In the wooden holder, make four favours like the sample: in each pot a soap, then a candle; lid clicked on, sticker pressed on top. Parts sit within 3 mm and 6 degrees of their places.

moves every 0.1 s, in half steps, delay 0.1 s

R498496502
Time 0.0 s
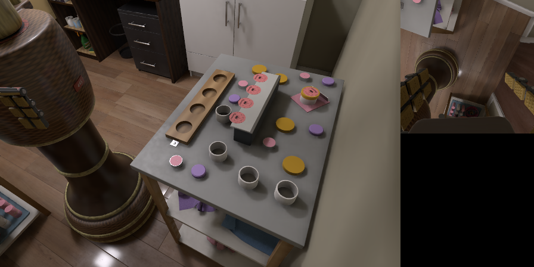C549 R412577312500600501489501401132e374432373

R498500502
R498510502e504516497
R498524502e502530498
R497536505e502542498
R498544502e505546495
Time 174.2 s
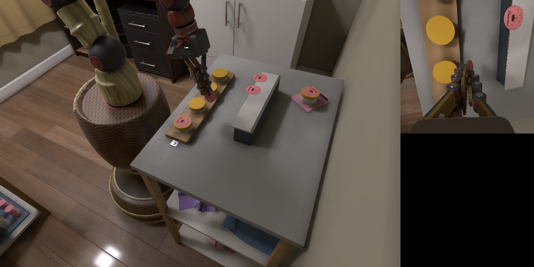C549 R491619404521597489585477453000e395503451

R465516506
R482524503503500504500
R488528502504500509500
R489526504506500513500
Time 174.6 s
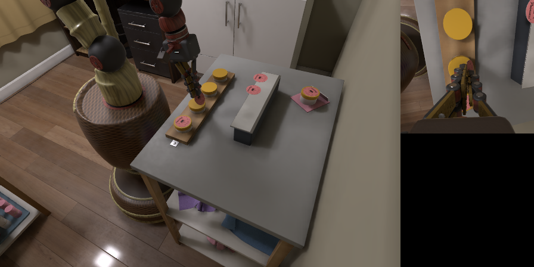C549 R486624405516598491586481452000e395503451

R491520504509500517500
R491516504511500518500
R494512501511500518500
R494508501509500515500
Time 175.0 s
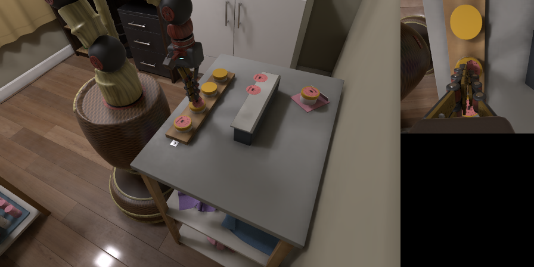C549 R484628406504600498587496452000e405502446

hold
R498498498500500502500
hold
R498498500
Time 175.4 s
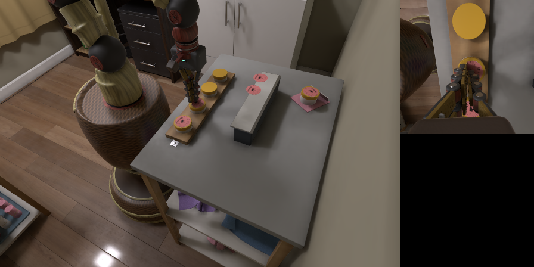C549 R484629406500600500588500452000e407502445

hold
hold
R498502500
R498508500
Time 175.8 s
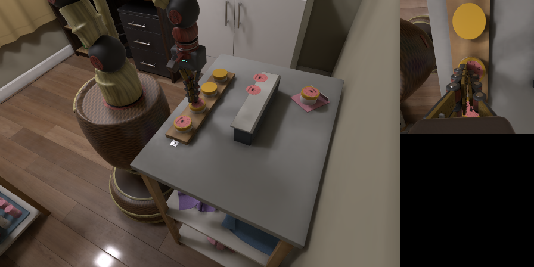C549 R484629406500600500588500452000e407502445

R500510500
R500508500
hold
hold
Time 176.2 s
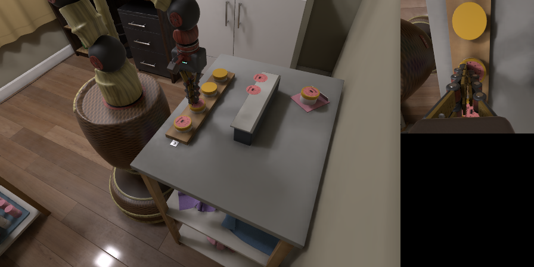C549 R484631406500600500587500452000e408502444

R500500500
R500498500500500500524
hold
hold
hold
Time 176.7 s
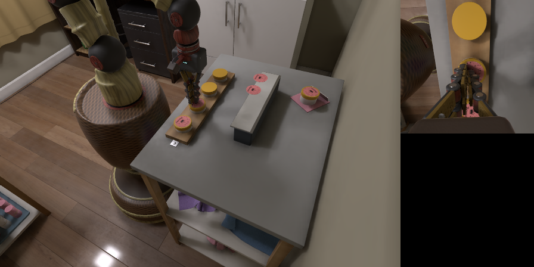C549 R484631406500600500587500451006e408502444

R498498500
hold
R498496498
hold
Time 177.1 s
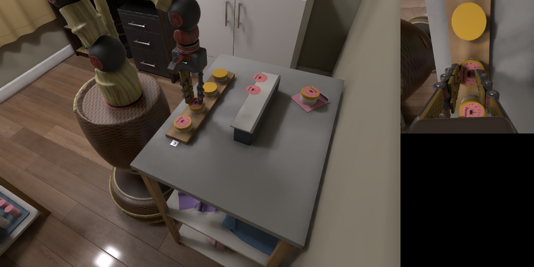C549 R484631406500600500588500452030e408502444

R496496501
R491498504
R485498507
R483498507
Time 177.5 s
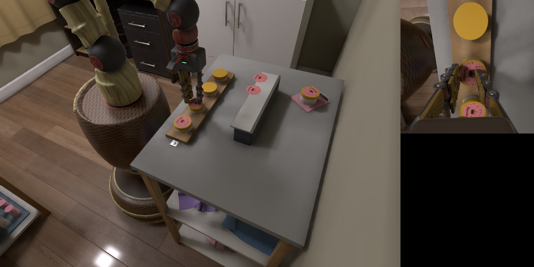C549 R483631407500600500587500452030e407502445

R485498507
R492500503
R498502500
R498504498
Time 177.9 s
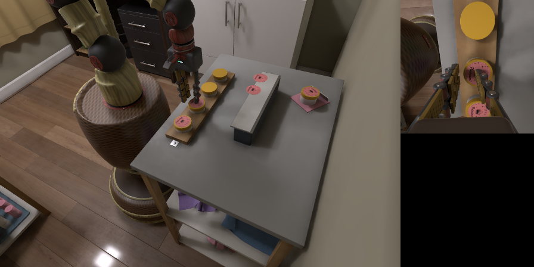C549 R481631408500600500587500452030e406503446

R498504498
hold
hold
R498498500
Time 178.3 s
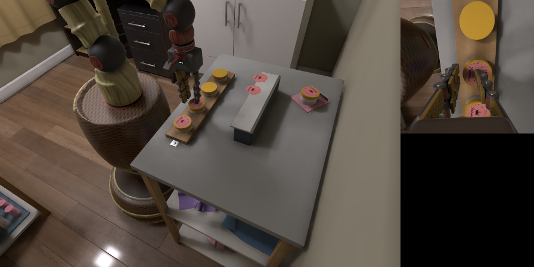C549 R481631408500600500588500452030e406503446

R500492498
R509490492
R520492488
R522498486
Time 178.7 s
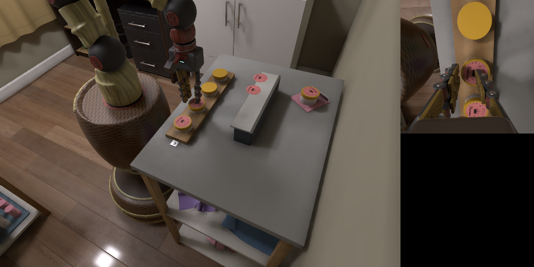C549 R484630406500600500587500452030e408502445

R518502489
R511506492
R502508498
R498506498500500498500
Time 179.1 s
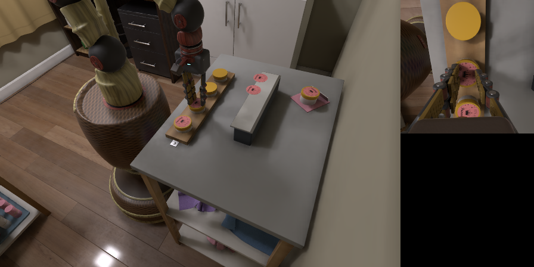C549 R486631405499600500588501452030e411502443

R496506499
R495504497
R493500495
R493494495
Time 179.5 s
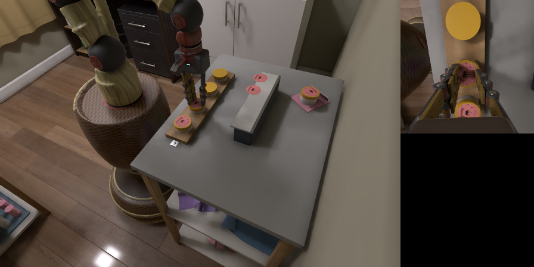C549 R486631404500600500588500452030e411503443

R495488497500500500518
R504472501500500498500
R519460505497500496500
R546460510494500491500
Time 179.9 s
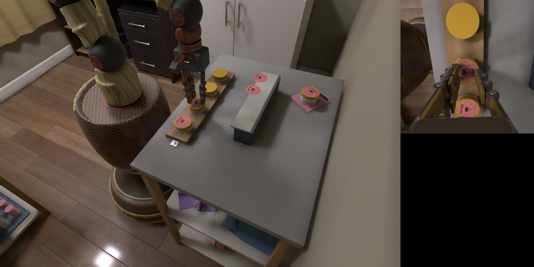C549 R487628404501600500587499452030e409502444

R576468515491500483500
R593474520490500479500
R597476521490500479500
R597478521490500479500
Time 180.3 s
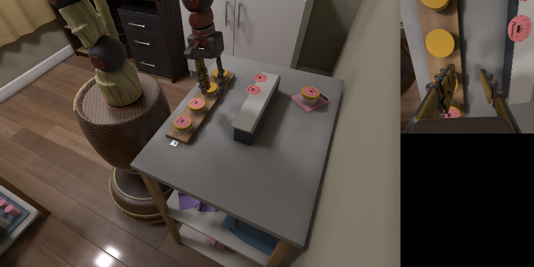C549 R506621408513599492586485452048e411502443

R597482521490500479500
R591484520490498479500
R578488516491498481500
R557490512493500485500
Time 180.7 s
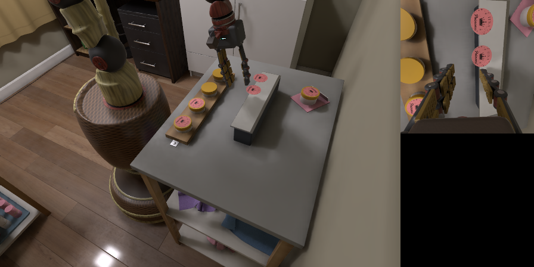C549 R525618412526596485584470454048e418503442

R536492508498500490500
R517496503499500494500
hold
hold
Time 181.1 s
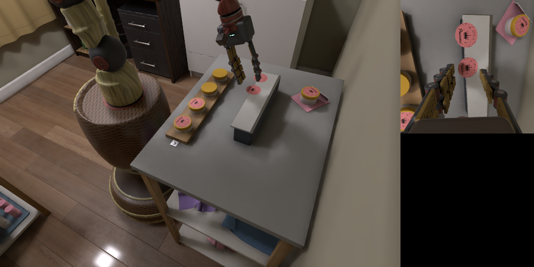C549 R530618413529594483582466455048e420503442

hold
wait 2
R497498496
hold
hold
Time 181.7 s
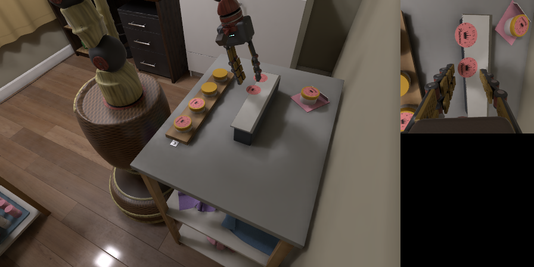C549 R530618413530594483582466455048e420503442

hold
R502510498
R506524497
R507534495
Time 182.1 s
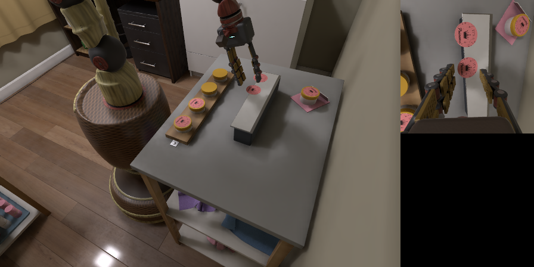C549 R531621413530594483582466455048e422503442

R509532494
R509526494
R507520495
R505504495
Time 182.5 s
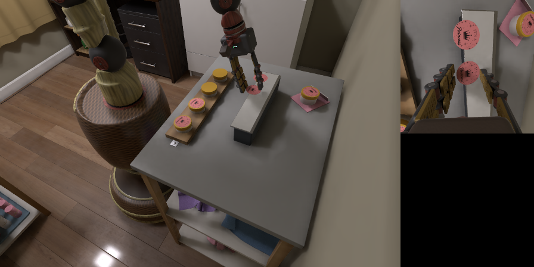C549 R533627412530594483582466455048e427505441

R503490495
R502480498
R500482498
R502486498
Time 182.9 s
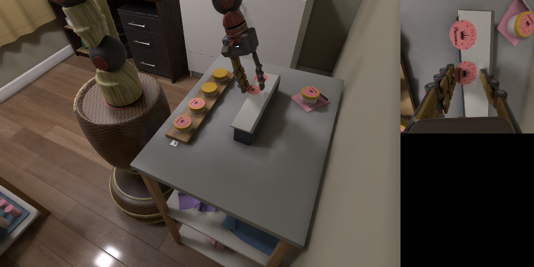C549 R534625411530594483582466455048e427505441

R503488495500500500491
R505490495
R507490495500500500482
hold
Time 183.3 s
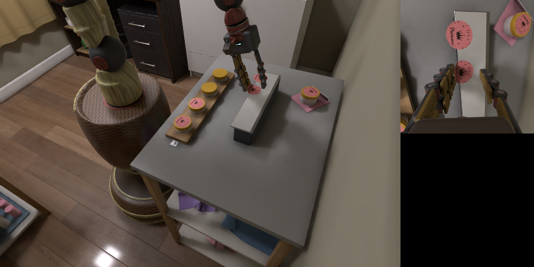C549 R535623410530594483582466455044e427504440

R498494498500500498477
R492498501
R491500504500500500483
R491502504
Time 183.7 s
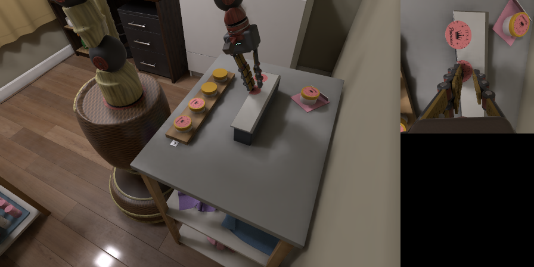C549 R535623410530594483582465455020e427504441

R489504504
R483508507
R481512509
R487508506
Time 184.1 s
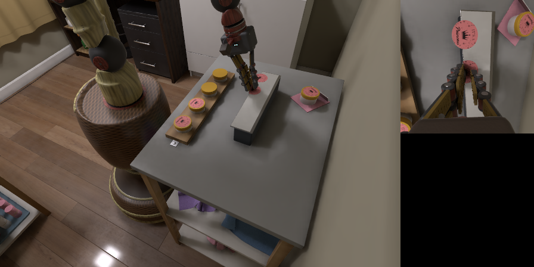C549 R532625412530594483582466455012e425504441

hold
hold
R498498498502500500488
hold
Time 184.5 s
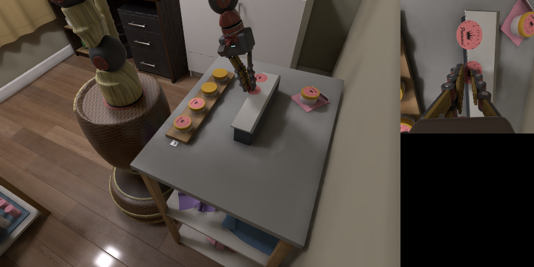C549 R531626413530594484582466455012e425504441

R498496498500500500500
R498496498
hold
hold
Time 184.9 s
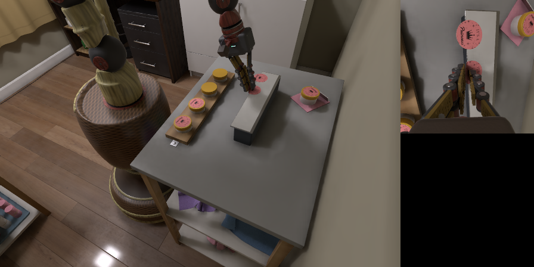C549 R531626412530594484582466455004e425504441

hold
R496496501
R496492501
R496490501
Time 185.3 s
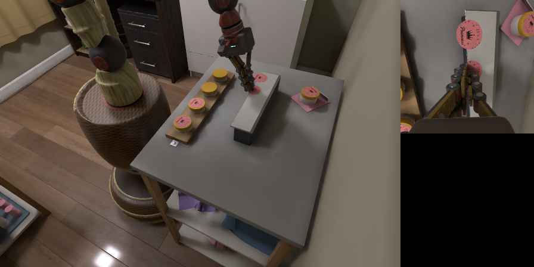C549 R531626412530594483582466455000e424504441

hold
R496490501
hold
hold
